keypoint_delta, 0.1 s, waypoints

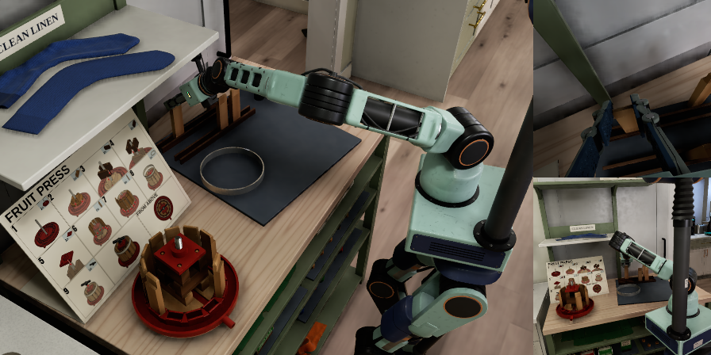R -254 960 1342, -58 64 50, 66 0 76, 31. Base. Camera 1108, 0 68 73, 100 0 0

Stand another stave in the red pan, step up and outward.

R506485495518500523478500477 B500500500
